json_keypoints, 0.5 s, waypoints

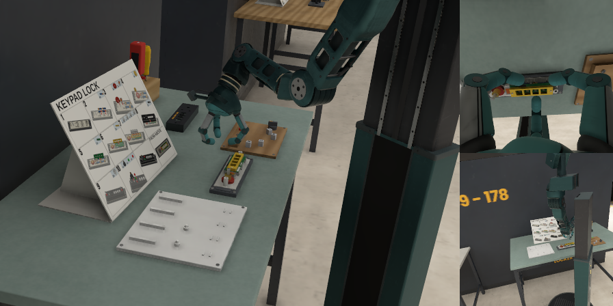R 113 -425 77, 0 -1 -100, -100 -5 0, 44, tips 0 -30 137, 27 15 136, -26 15 137. Base. Camera 1160 766 744, -62 -68 -40, -76 64 9
{"arm": {"points": [113.1, -424.4, 196.6, 145.1, -423.6, 76.6, 80.7, -426.6, 76.7], "thumb": [0.0, -30.5, 136.6], "index": [26.5, 15.3, 136.4], "middle": [-26.4, 15.3, 136.9]}, "base": [0.0, 0.0, 0.000]}

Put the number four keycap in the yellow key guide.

{"arm": {"points": [115.6, -429.0, 199.0, 148.1, -428.0, 79.0, 83.4, -430.0, 78.9], "thumb": [0.0, -30.3, 136.6], "index": [26.5, 15.7, 136.4], "middle": [-26.0, 15.6, 137.0]}, "base": [-0.2, 0.0, 0.000]}
